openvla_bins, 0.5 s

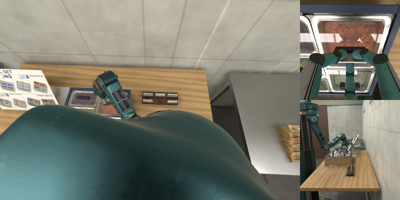R -235 -4 745, -1 47 88, 85 47 -24, 15, tips 0 -16 152, 13 8 152, -14 8 152. Base. Camera 846, 0 -41 -91

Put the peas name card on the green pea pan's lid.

128 123 118 128 128 128 39 128 128 128 127 127 128 128 128 128 128 128 128
